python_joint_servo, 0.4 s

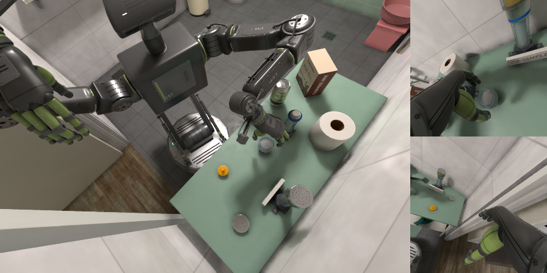R joints 165 50 -92 91 -63 115 -133, 276 -257 450, 0 0 -100, 100 0 0, 96, tips 15 -12 123, 21 106 124, 4 106 125, -13 107 122, -28 104 102. L joints 111 35 -103 114 73 -101 117, 471 168 81, 0 0 -100, -74 -68 0, 72, tips 15 -3 125, 24 -90 125, 6 -90 125, -10 -40 66, -22 -39 60. Torso joints 304. Camera 615 -92 743, -40 10 -91, 52 84 -14
right.servo_j([2.877, 0.872, -1.613, 1.591, -1.108, 2.013, -2.325])
right.gripper.move(0.096)
right.move_thumb(0.015, -0.012, 0.123)
right.move_index(0.021, 0.106, 0.124)
right.move_middle(0.004, 0.106, 0.125)
right.move_ring(-0.013, 0.107, 0.122)
right.move_little(-0.028, 0.104, 0.102)
left.servo_j([1.943, 0.619, -1.791, 1.990, 1.280, -1.758, 2.045])
left.gripper.move(0.072)
left.move_thumb(0.015, -0.003, 0.125)
left.move_index(0.024, -0.090, 0.125)
left.move_middle(0.006, -0.090, 0.125)
left.move_ring(-0.010, -0.040, 0.066)
left.move_little(-0.022, -0.039, 0.060)
torso.move(0.304)

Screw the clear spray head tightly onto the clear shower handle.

left.servo_j([1.902, 0.614, -1.830, 2.003, 1.232, -1.725, 2.085])
left.move_thumb(0.015, -0.004, 0.125)
left.move_little(-0.021, -0.039, 0.059)
